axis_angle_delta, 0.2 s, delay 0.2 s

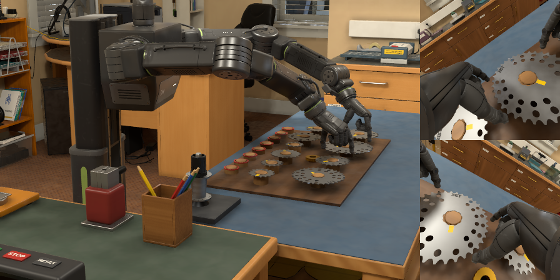R 628 -15 50, 8 23 -97, 95 -32 0, 49, tips 13 -3 104, 13 81 105, 5 37 63, -8 34 55, -18 33 50. L 675 123 50, -8 -23 -97, -95 32 0, 50, tips 13 3 104, 13 -81 105, 5 -37 62, -8 -34 55, -18 -33 50. Base. Camera 715 -1845 557, -23 94 -26, 97 24 -1

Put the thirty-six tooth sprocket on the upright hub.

right position: 0.1 0.0 -1.5; gripper: 4.9; thumb: 0.0 0.0 0.0; index: 0.0 0.0 0.0; middle: 0.1 0.0 -0.1; ring: 0.0 0.0 0.0; little: 0.0 0.0 0.0
left position: 0.0 0.0 -1.5; gripper: 4.9; thumb: 0.0 0.0 0.0; index: 0.0 -0.1 0.0; middle: 0.0 0.0 0.1; ring: 0.0 0.0 0.1; little: 0.0 0.0 0.0
base: 0.0 0.0 0.0
